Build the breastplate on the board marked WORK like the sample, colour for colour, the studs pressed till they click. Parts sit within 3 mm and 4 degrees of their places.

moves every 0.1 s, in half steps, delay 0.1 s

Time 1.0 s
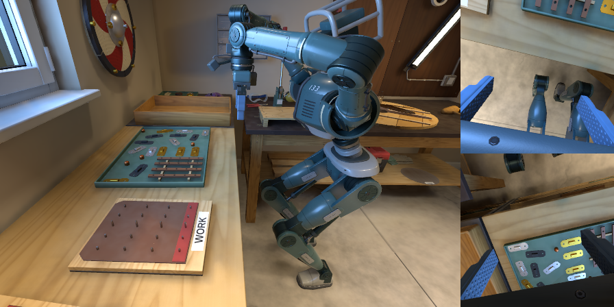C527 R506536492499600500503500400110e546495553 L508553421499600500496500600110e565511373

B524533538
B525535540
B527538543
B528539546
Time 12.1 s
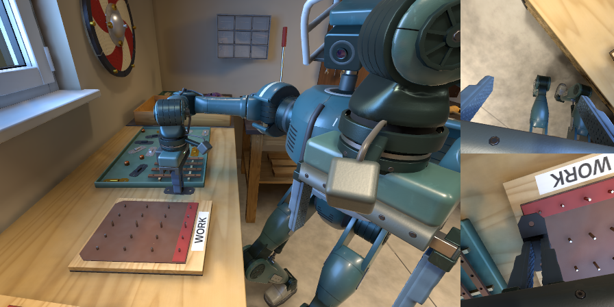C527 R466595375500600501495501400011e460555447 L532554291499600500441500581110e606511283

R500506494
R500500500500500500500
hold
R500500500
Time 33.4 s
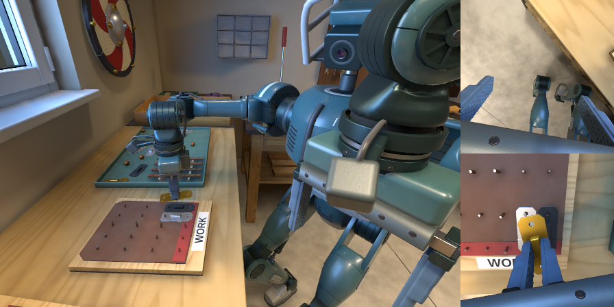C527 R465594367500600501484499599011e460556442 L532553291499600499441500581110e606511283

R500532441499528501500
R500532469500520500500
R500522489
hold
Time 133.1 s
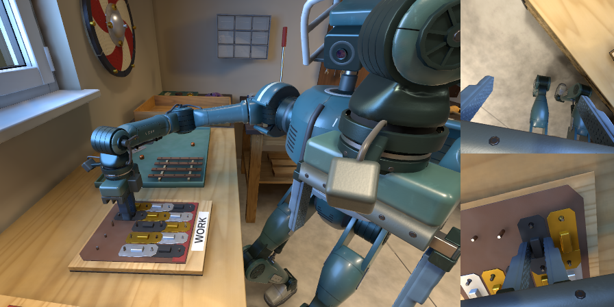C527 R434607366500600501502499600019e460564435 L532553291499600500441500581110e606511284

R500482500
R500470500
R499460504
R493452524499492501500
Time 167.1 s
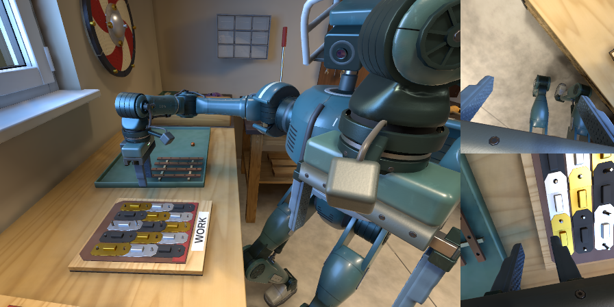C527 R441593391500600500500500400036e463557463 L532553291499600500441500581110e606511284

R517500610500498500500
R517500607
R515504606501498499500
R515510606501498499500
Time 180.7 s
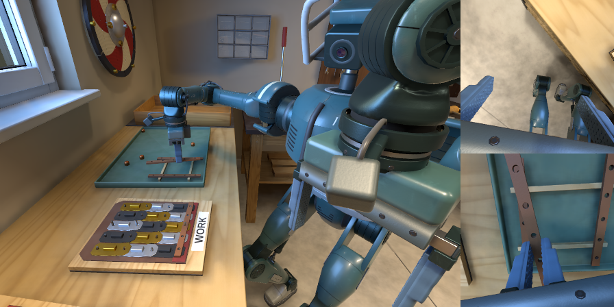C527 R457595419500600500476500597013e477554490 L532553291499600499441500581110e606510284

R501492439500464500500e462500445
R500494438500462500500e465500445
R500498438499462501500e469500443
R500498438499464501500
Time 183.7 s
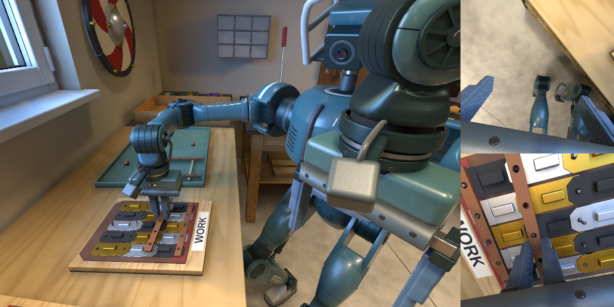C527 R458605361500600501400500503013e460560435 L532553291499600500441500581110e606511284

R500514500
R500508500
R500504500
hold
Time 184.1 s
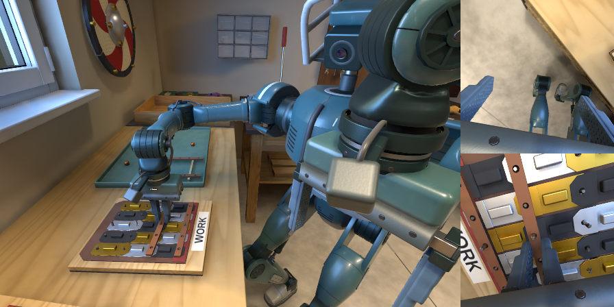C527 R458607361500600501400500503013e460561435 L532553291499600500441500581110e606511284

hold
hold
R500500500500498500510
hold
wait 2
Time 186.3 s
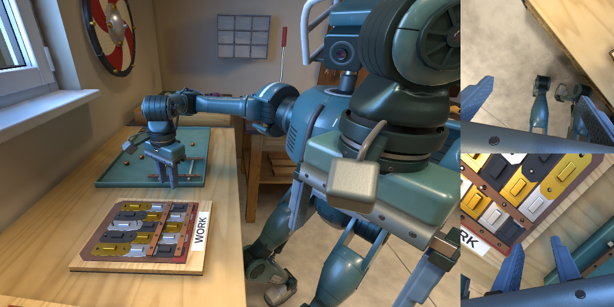C527 R458593384500600500420500560036e461555455 L532553291499600500441500581110e606511284

R500502551500538500500
R501502552501538499500
R501500552501536499500
R500502551501536501500
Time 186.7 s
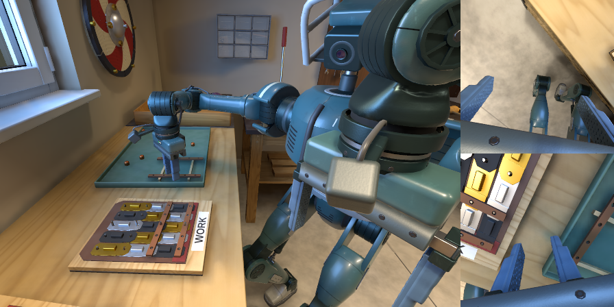C527 R458594394501600500440501580036e464555466 L532553291499600500441500581110e606511284

R500504551501536501500
R500508551500536500500
R500510551500536500500
R499514549501538499500
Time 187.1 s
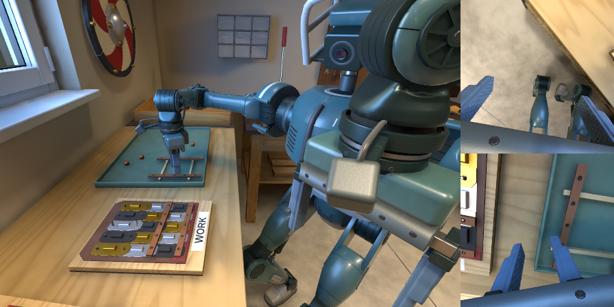C527 R458595405500600500463500593036e468555477 L532553291499600500441500581110e606511284

R500518545501536499500
R501524538500534500500
R501526527500528500500
R500524514500520500500
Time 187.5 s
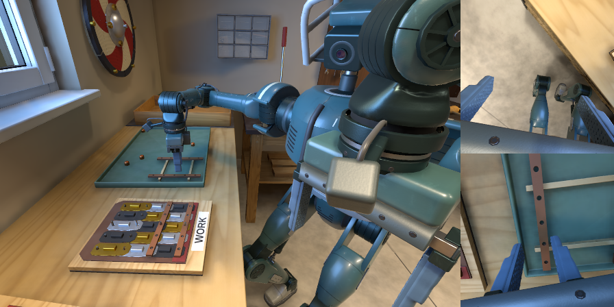C527 R458600415500600500490500600036e475556487 L532553291499600500441500581110e606511284

R500516506500512500500
R500508503
hold
hold
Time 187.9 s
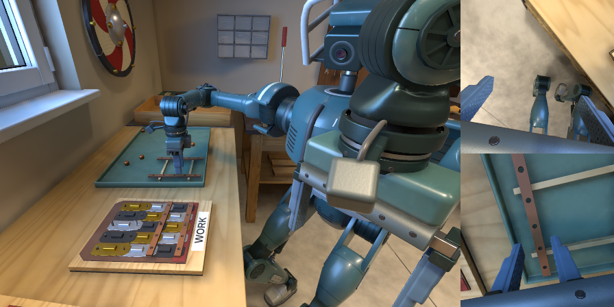C527 R458602416500600500496500600036e475556488 L532553291499600500441500581110e606511284

hold
R497508500500502500487
R497516500
R499524501
R500526500
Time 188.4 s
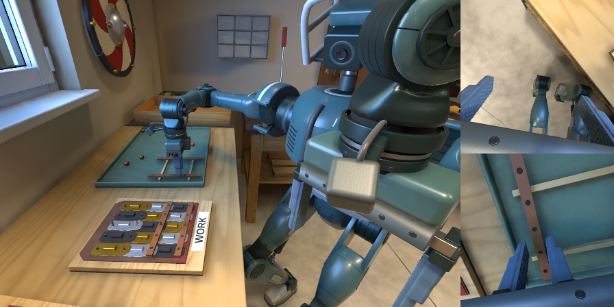C527 R457604416500600500497500600023e476557488 L532553291499600500441500581110e606511284

R500522500
R500514500
R500508500
R500504500
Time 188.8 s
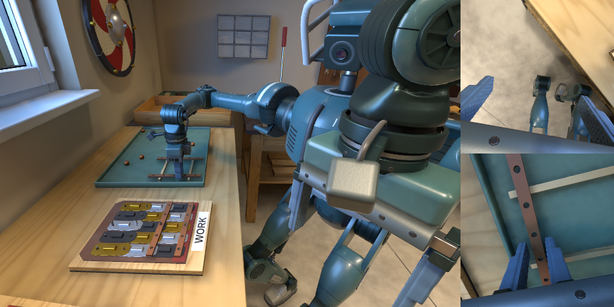C527 R457608416500600500497500600023e476557488 L532553291499600499441500581110e606511284

hold
R500500500500500500477
hold
hold
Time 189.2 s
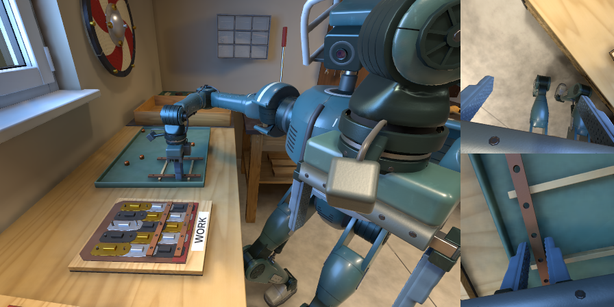C527 R457608416500600500497500600016e476558488 L532553291499600499441500581110e606511284

hold
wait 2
R500492500
R500482500
R500468500
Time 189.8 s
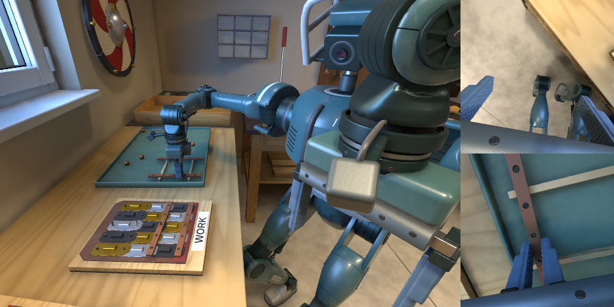C527 R457608416500600500497500600013e476558488 L532553291499600499441500581110e606511284

R499460499500498500500
R497460494500488500500
R496462484501478499500
R492468472500470500500e477490469
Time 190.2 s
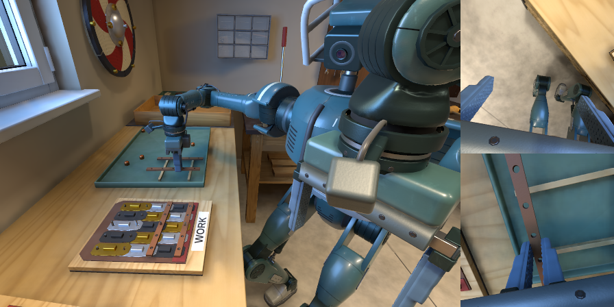C527 R457600415500600499493501600013e475556488 L532553291499600499441500581110e606511284

R489474458500464500500e472490460
R486482452500462500500
R486488449500462500500
R486490449499462501500
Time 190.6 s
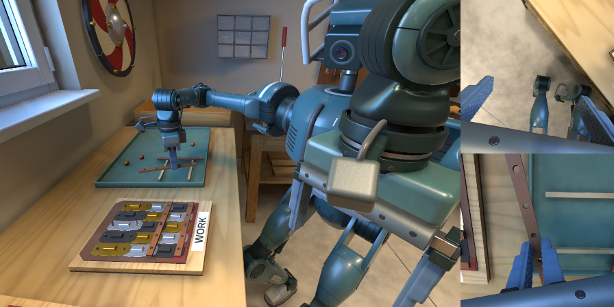C527 R455595408501600500469500595013e470555479 L532553291499600499441500581110e606511284

R486494449499464501500
R484496448499464501500
R484498448500462500500
R486498449500462500500
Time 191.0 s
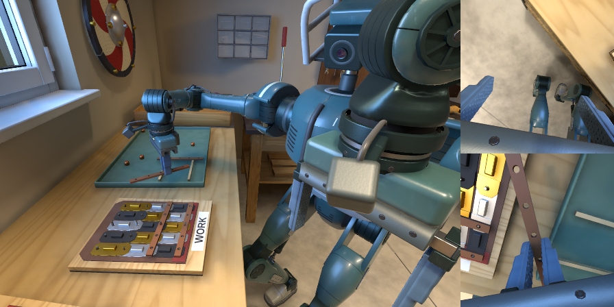C527 R452593395500600500442500581013e464555466 L532553291499600499441500581110e606511284

R484500448500464500500
R484500448499464501500
R484500448499462501500
R484502448499462501500
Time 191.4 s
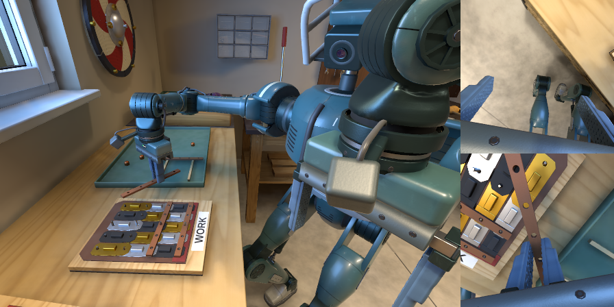C527 R449593384500600500422500562013e461555454 L532553291499600499441500581110e606511284

R484504448500464500500
R487506448500464500500
R486508449499464501500
R486510449499462501500
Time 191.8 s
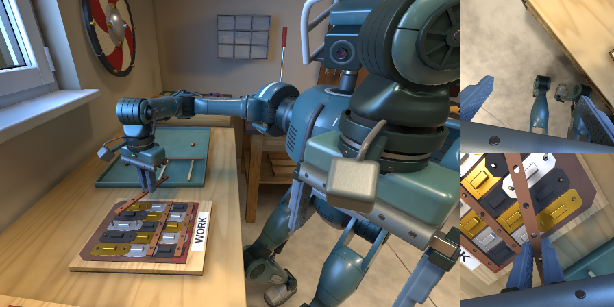C527 R446594374500600501409500542013e460555446 L532553291499600499441500581110e606511284

R484514450500462500500
R487520456500466500500
R490526465497468500500
R494526477497474500500
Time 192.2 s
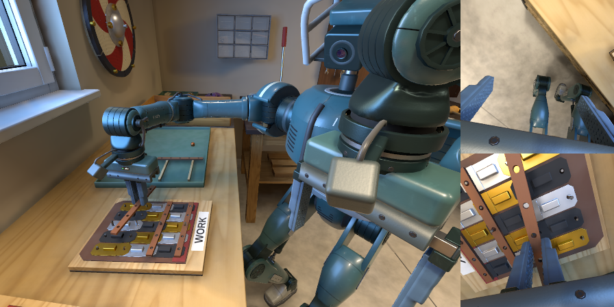C527 R443597364500600501401500517013e460556435 L532553291499600499441500581110e606511284

R497520489500482500500
R499512496
R500504500
hold
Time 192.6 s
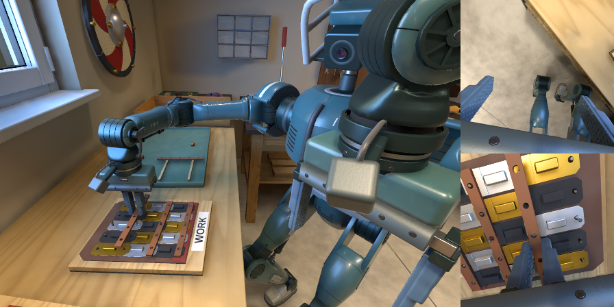C527 R442601361500600500400500503013e460557433 L532553291499600499441500581110e606511284

hold
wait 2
R500504500
R500510500500498500500
R501516501
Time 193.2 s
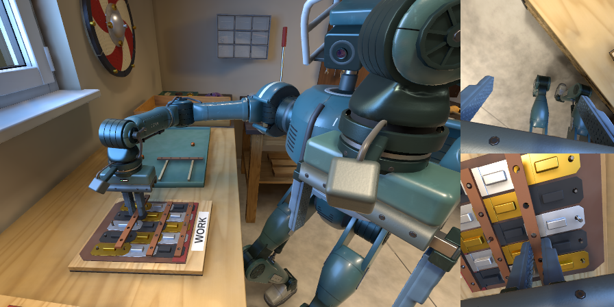C527 R442601361500600500400500503013e460557433 L532553291499600500441500581110e606511284

R501518501
R500518500
R501518499
R501514499
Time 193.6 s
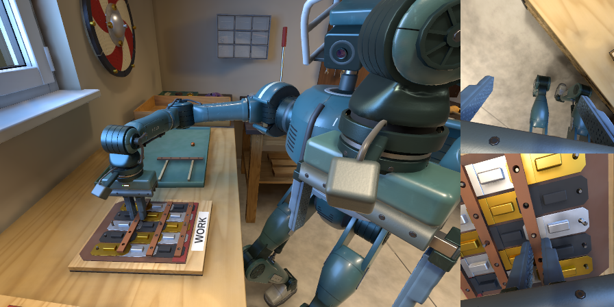C527 R442605361500600500400500502013e460559433 L532553291499600500441500581110e606511284

R500508500
R500504500
hold
hold
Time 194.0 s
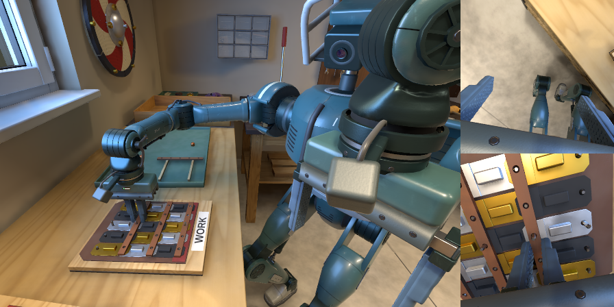C527 R442607361500600501400500502013e460560433 L532553291499600500441500581110e606511284

hold
R500500500499500499510
hold
hold
hold
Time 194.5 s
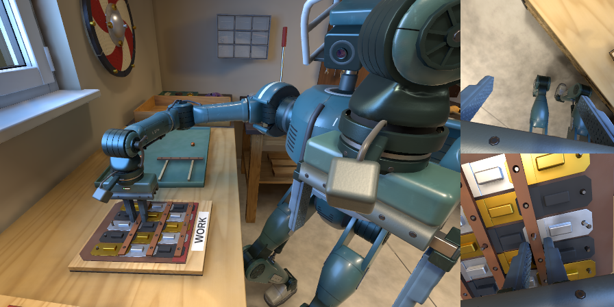C527 R442607361501600500400501502022e460560433 L532553291499600500441500581110e606511284

R500496500
R500488500
R500474500
R500462500
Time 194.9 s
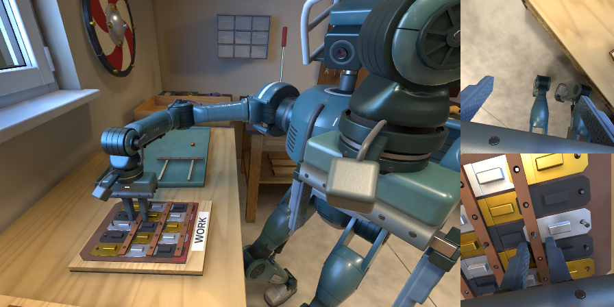C527 R442605361501600500400501502023e460560433 L532553291499600500441500581110e606511284

R500458508501506501513
R503458525501518501500
R508466545500528500500
R511476562500534500500
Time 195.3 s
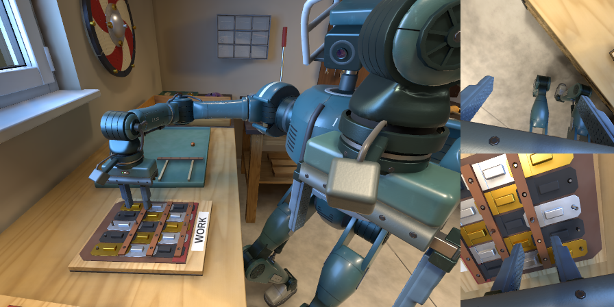C527 R443597365500600500401500510036e460556435 L532553291499600500441500581110e606511284

R511484574500538500500
R513490578500538500500e506494579
R513496578501538499500
R513498578501538499500
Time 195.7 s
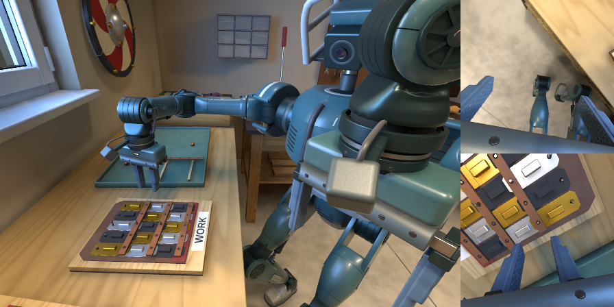C527 R445593380500600500407500537036e460555450 L532553291499600500441500581110e606511284

R513500578501536499500
R514500579500536500500
R514500579500538500500
R513500578501538499500
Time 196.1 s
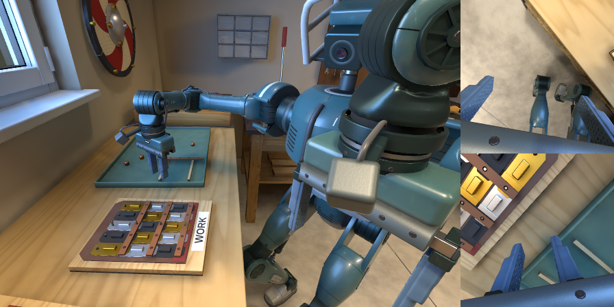C527 R448593397500600500420500560036e464555466 L532553291499600500441500581110e606511284

R513500578501538499500
R513500578501536499500
R514500579500536500500
R513500578500536500500
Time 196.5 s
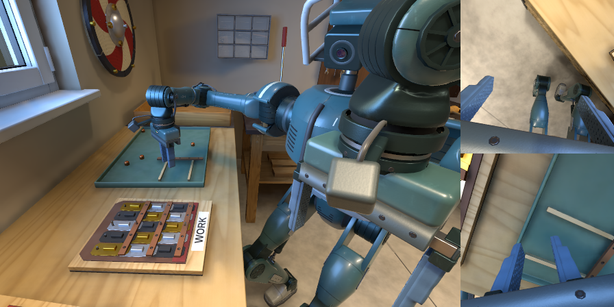C527 R451593413500600500440500580036e471555482 L532553291499600500441500581110e606511284

R513500578501538499500
R511502576501538499500
R513506578501538499500
R513510578500538500500
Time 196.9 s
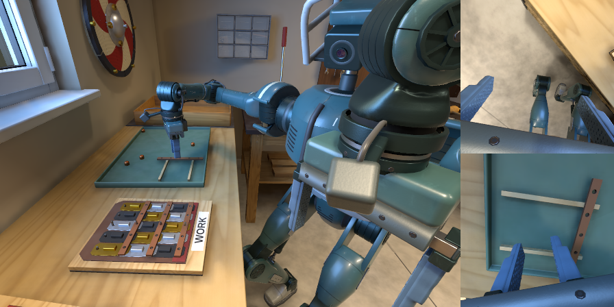C527 R453594430500600500464500593036e482554495 L532553291499600500441500581110e606511284

R513518572500536500500
R510526564500532500500
R507530550501528499500
R506530528501522499500
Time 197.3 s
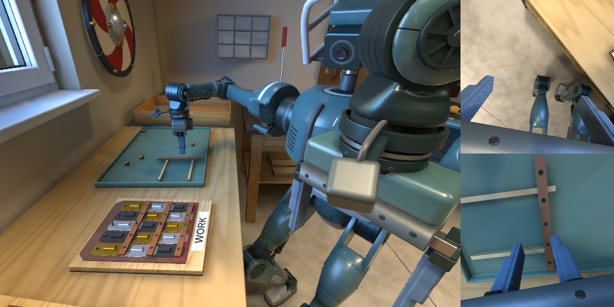C527 R456598445500600500489500599036e495552506 L532553291499600500441500581110e606511284

R503524511500514500500
hold
hold
hold
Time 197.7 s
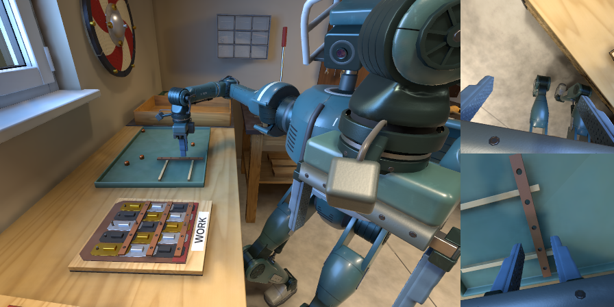C527 R456602447500600499498501600036e499551509 L532553291499600500441500581110e606511284

R500508500501498501487
R500516500
R500524500e497508500
R500528500
R500522500
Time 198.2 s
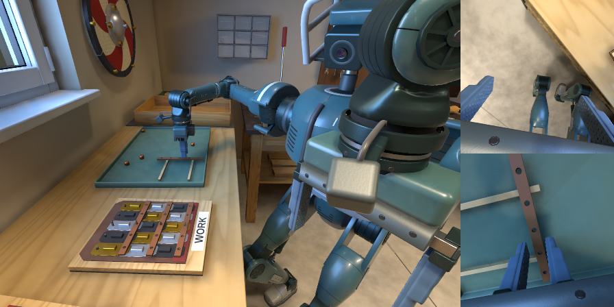C527 R456605447500600500497500600023e499552509 L532553291499600500441500581110e606511284

R500514500
R500506500
R500504500
hold
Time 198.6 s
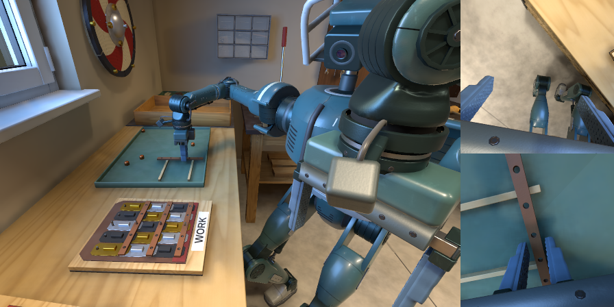C527 R456608447500600500497500600023e499552509 L532553291499600499441500581110e606511284

R500500500500500500477
R500500500
hold
hold
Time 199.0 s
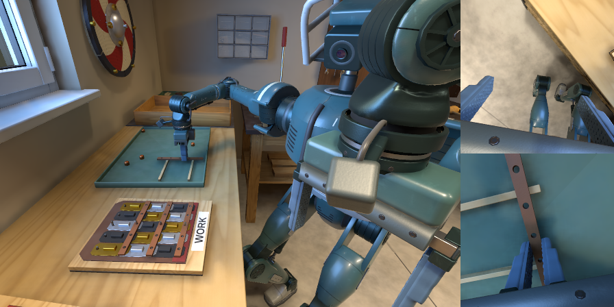C527 R456608447500600500497500600013e499552509 L532553291499600499441500581110e606511284

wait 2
R500492500
R500480500
R500468500
R499460499501498499500
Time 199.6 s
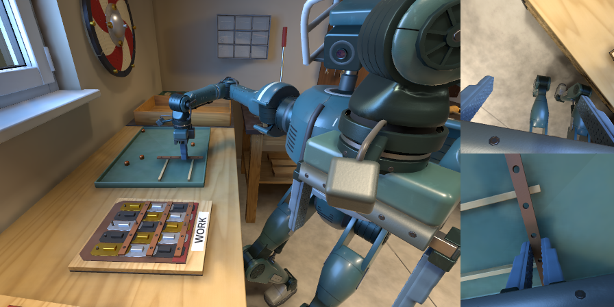C527 R456606447499600500497500600013e499552509 L532553291499600500441500581110e606511284

R494454486501488499500
R490454470500478500500
R482462450500468500500
R476474434499464499500
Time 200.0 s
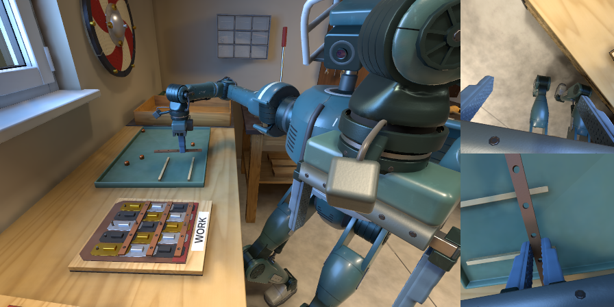C527 R455597444500600500489500599013e495552506 L532553291499600499441500581110e606511284

R473484425500462500500
R473490422499462501500
R473494422499464501500
R472498421500464500500
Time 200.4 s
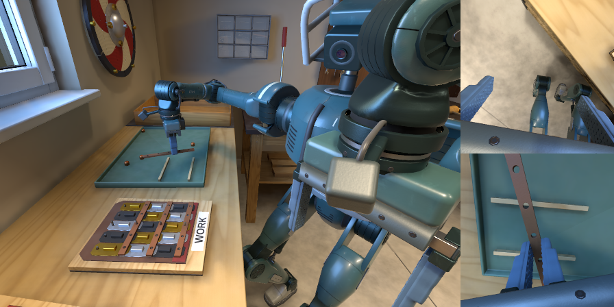C527 R450593429500600500462500593013e482554495 L532553291499600499441500581110e606511284

R472500421500462500500
R472500421499462501500e452500429
R473500422499464501500e459496431
R473502422499464501500e463496429
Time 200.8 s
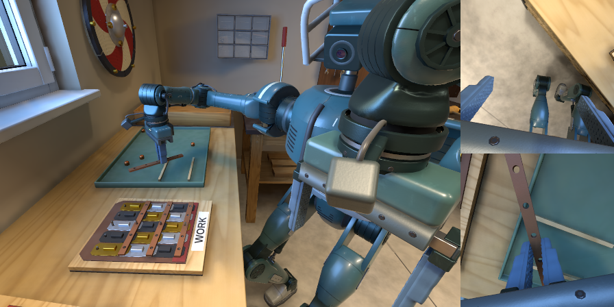C527 R444593412500600500439500579013e470555480 L532553291499600499441500581110e606511284

R473502422500462500500
R473500422500462500500
R473500422499464501500
R472500421499464501500
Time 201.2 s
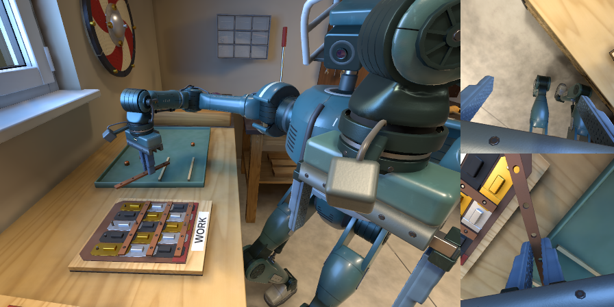C527 R439593396501600501419500559013e463555464 L532553291499600499441500581110e606511284

R472502421499462501500
R472504421499462501500
R473508422499462501500
R473512425500464500500
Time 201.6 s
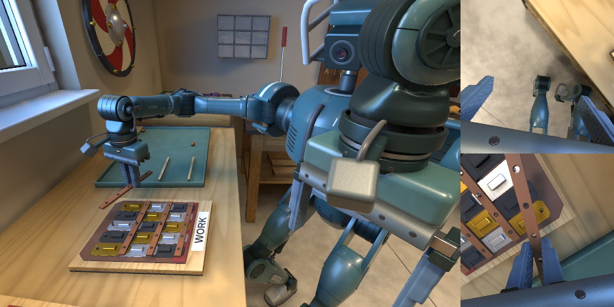C527 R432594377500600500405500532013e460554442 L532553291499600499441500581110e606511284

R476520431500466500500
R479526439499468501500
R484530459499474501500
R493528479499482501500
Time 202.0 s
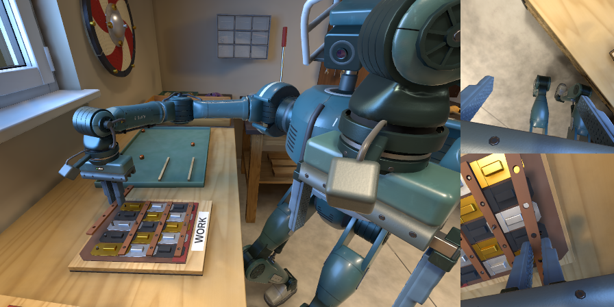C527 R428597364501600501401500510013e460554430 L532553291499600499441500581110e606511284

R499518493
hold
hold
hold
hold
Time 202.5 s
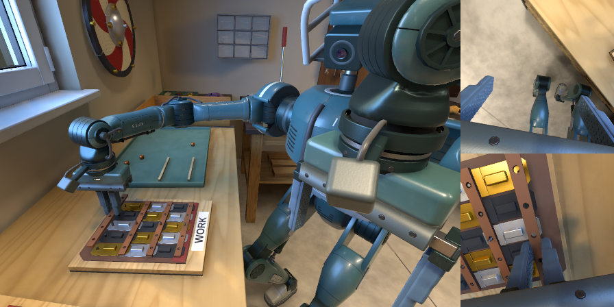C527 R427601361500600500400500503013e461556428 L532553291499600499441500581110e606511284

R500504500
R500510500
R500514500
R500514500
R500514500
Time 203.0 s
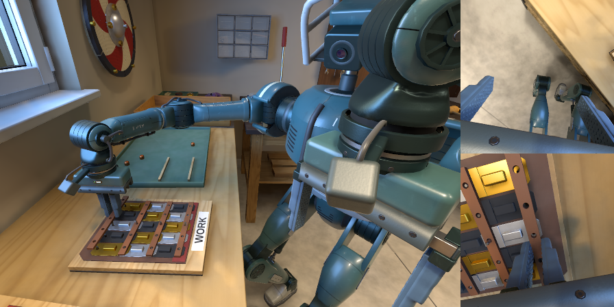C527 R427603361500600500400500503013e461557428 L532553291499600500441500581110e606511284

R499516501
R500516500
R500514500499500499500
R500510500
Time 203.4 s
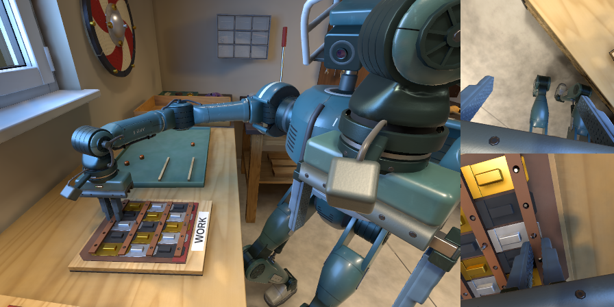C527 R427607361500600500400500502013e461559428 L532553291499600500441500581110e606511284

R500506500
hold
hold
R500502500499500501510
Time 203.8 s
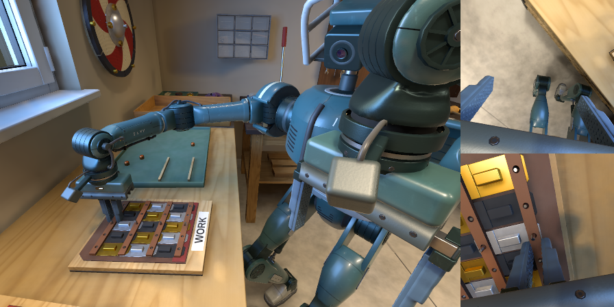C527 R427607361500600500400500502013e461559428 L532553291499600499441500581110e606511284

hold
hold
hold
R500496500
R500488500
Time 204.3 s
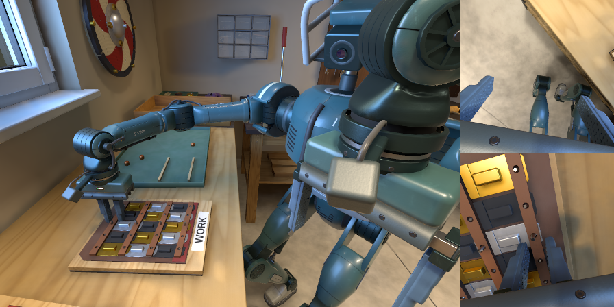C527 R427607362500600500400500503023e461559428 L532553291499600500441500581110e606511284

R500474500
R500462500
R497456511500500500504
R490454533
